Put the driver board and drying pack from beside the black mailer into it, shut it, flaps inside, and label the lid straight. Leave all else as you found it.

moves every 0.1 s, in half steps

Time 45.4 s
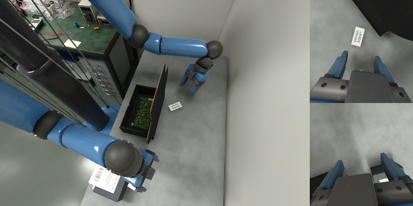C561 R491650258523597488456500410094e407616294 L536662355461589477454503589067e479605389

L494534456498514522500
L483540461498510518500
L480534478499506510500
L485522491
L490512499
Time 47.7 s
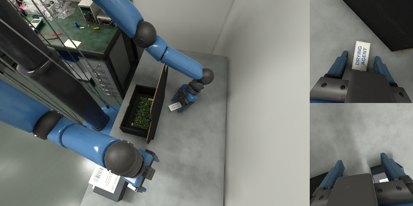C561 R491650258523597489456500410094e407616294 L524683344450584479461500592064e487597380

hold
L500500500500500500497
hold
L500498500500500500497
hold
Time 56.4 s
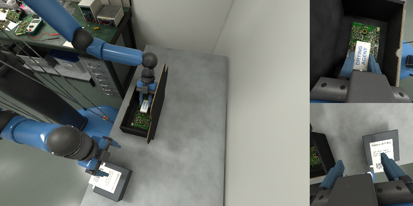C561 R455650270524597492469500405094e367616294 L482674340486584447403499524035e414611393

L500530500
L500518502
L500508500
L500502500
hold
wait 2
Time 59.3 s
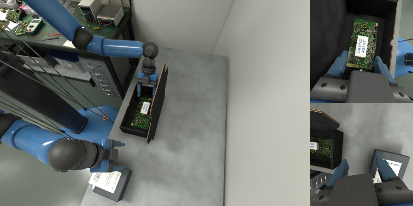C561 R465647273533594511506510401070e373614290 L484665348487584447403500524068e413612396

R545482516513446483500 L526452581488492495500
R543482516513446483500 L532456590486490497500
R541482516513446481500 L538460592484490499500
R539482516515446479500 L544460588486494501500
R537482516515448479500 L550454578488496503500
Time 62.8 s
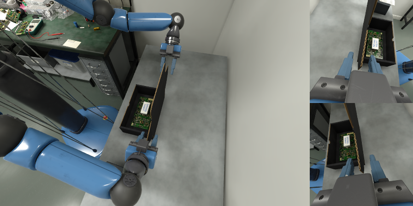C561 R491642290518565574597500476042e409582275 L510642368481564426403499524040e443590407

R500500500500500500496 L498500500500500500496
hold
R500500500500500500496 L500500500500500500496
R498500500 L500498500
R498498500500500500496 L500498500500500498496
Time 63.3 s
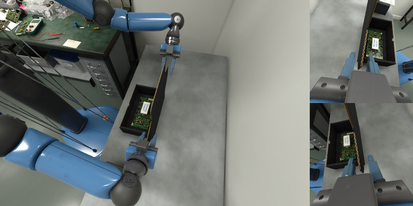C561 R491642290518565574597500476030e409582275 L510642368481564426403500524028e443590407

hold
R500500500500500500496 L500500500500500500496
hold
R500498500500500500496 L500498500500500500496
hold
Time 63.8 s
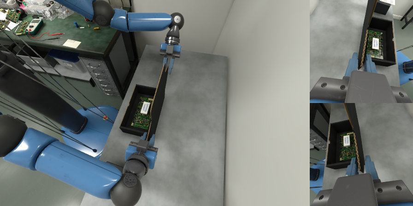C561 R491642290518565574597500476022e409582275 L510642368481564426403500524020e442590407

R498500500500500500496 L498500500500500500496
hold
R500500500500500500496 L500498500500500500496
L500498500
R500498502500500500496 L500500500500500500497
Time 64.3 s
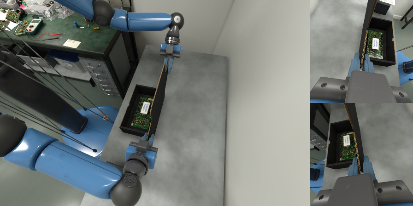C561 R491642290518565574597500476010e409582275 L510642368481564426403500524009e442590407

hold
R500498500500500500497 L500498500500500500497
hold
hold
R498500500
R498500500500500500497
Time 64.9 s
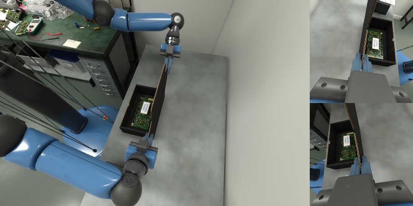C561 R491642290518565574597500476007e409582275 L510642368481564426403500524006e443590407

hold
hold
hold
R498500500500506500500 L496500502500496500500
R492500502500514500500 L494500502500488500500
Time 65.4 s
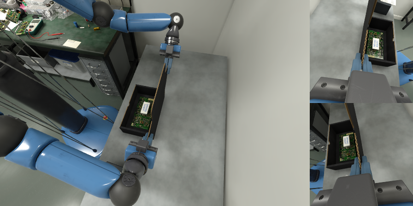C561 R491642291521565574596500473006e407584275 L510642368483564425402500522006e442591407

R486500503500524498500 L490500502500476500500
R484500505500532498500 L486498501500468500500
R482502507500542498500 L482500501498460498500
R479502511500550498500 L480500501498450498500
R479502515500556498500 L476500499498444498500
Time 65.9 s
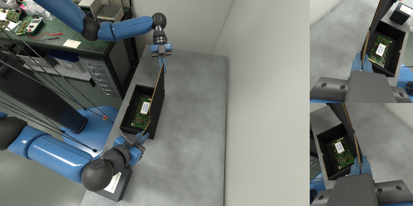C561 R487642292548564560579498439006e386606284 L506642368513564424401501484006e422607407

R479502517502558498500 L476500495498444498500
R481502517502558498500 L476500491498444498500
R485502519502558496500 L478502489498444496500
R485504521502558494500 L479504487496444494500
R487504521500558492500 L479504487494444494500
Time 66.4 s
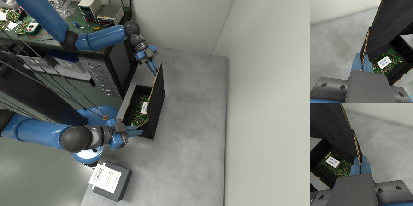C561 R482642296573562530540497408006e362618296 L500642366549561438420503440006e392619403

R489506524500556490500 L479504485494444494500
R489508524502556490500 L481506485494444492500
R489508524505554488500 L481508485492446490500
R491510522503548484500 L483508485491450488500
R491510520503544482500 L483510485489456485500
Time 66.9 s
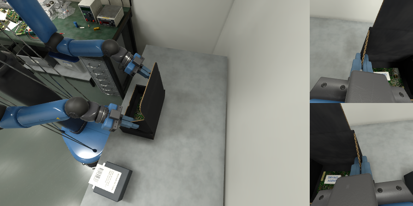C561 R479644302585552490489498401006e350620302 L494644363579552468462502408006e372621404

R489512518503538480500 L483510487489464483500
R487514515501530478500 L482512493489472479500
R485516511499518474500 L482514499487480477500
R484518509497512474500 L480516501489488475500
R484518507495506478500 L482514501491494476500
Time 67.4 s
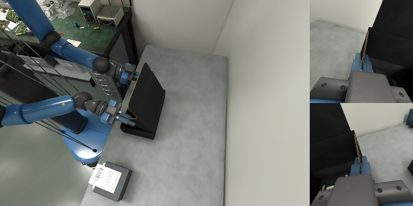C561 R475648306590529468465504406006e346621303 L489648361594530484485496401006e365620409

R484518505495500480500 L486514503493498478500
R486516503495498482500 L490514504495502480500
R488516501495498484500 L490514504497502484500
R490514502495498486500 L490512504499502484500
R490514502495498486500 L492512504499502484500
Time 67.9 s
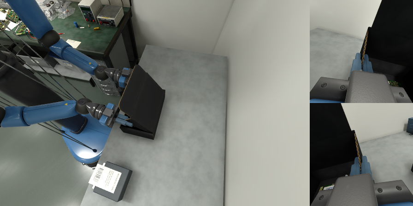C561 R472652307594511469468505405006e344621303 L486652362598512482482495402006e362620410

R492514502495498486500 L492512504497502486500
R494510502496500490500 L494508502497500488500
R496506500498500494500 L498504500498500492500
R498504500
hold
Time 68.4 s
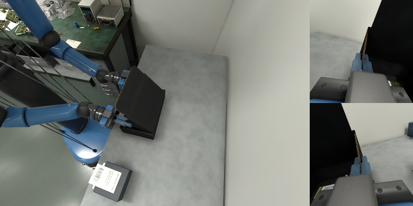C561 R471653307595504469469505405006e344621303 L485653362598504481481495402006e363620410

hold
L500498500500500500540
L500498500500500500540
L500500500500500500540
L500500500500500500540
L498500500500500500540
L498500500500500500527
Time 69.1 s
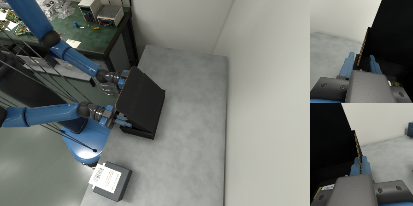C561 R471653307595504469469505405006e344621303 L485653362598504481481495402036e363620410

hold
hold
L498500502
L488498503
L474498507
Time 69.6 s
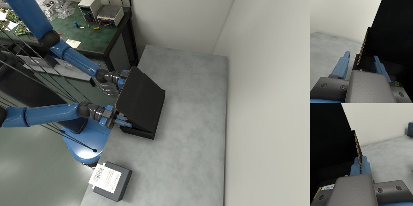C561 R471653307595504469469505405006e344621303 L484653363598504481481495402056e362620410

L453498510
L444490505506498496500
L448470492521494489500
L461454480535490484500
L473448475545488486500
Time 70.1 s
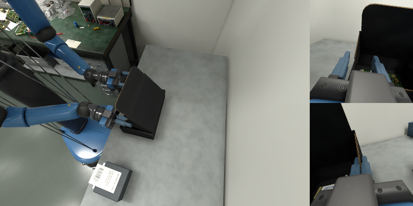C561 R471653307595504469469505405006e344621303 L471647362599500485485511402056e356618419

L481444473550486492500
L483438471554490501500
L483432469558494503500
L482428467562496501500
L482426463564498501500
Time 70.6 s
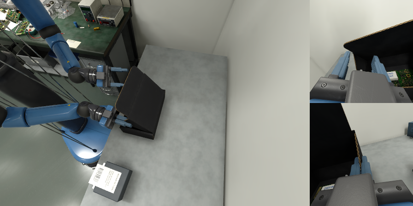C561 R471653307595504469469505405006e344621303 L465630354600503494493559420056e361618422

L490428465564500507500
L497436472559504513500
L505444474553512521500
L515454477547516528500
L525460475540520534500
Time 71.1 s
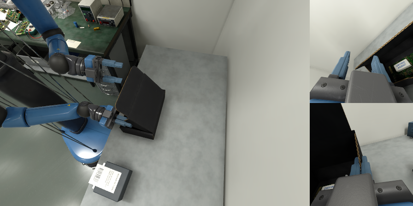C561 R471653307595504469469505405006e344621303 L465613346597523492476589461056e366620416

L531470473538524538500
L535482476540526542500
L539490478538528546500
L539492482536532546500
L535498488530532541500
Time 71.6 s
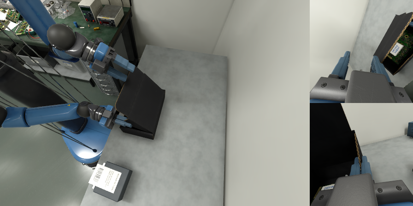C561 R471653307595504469469505405006e344621303 L475608339576563485437578504056e385620393

L526522493519522529500
L514546499511512519500
L494558504507506520500
L478560505507502526500
L472564507510500535500
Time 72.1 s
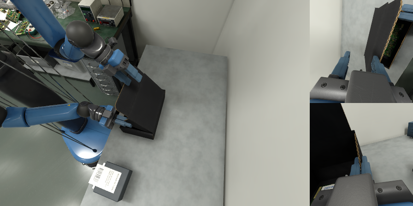C561 R471654307595504469469505405006e344621303 L476620339556581485421558521056e392618389

L474566507510500539500
L486572505510498539500
L498570502510498535500
L508560498509500530500
L512546497507500526500
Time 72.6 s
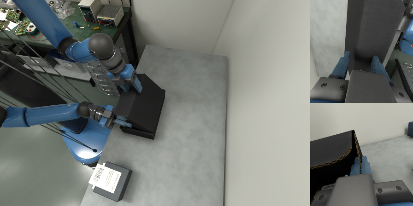C561 R471654307595504469469505405006e344621303 L474636340526596493407527524056e400615385

L512532497505500518500
L508520498502500510500
hold
hold
R500498500500500500540 L500504500
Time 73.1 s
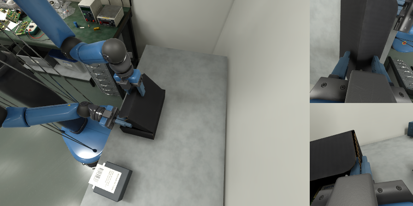C561 R471654307595504470469505405006e344621303 L475640339516599495405517525056e405613383

R500498500500500500540
R500498500500500500540
R500498500500502500540
R500500500500502500540
R500502500500500500540
R500502500500500500538
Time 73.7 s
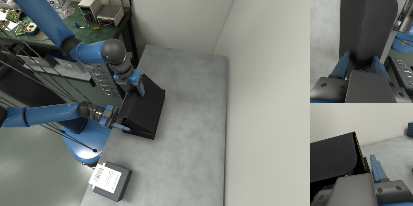C561 R471653307595503469469505405046e345621303 L475640339516599495405517525056e405613383

hold
hold
hold
R500500500
R494500502
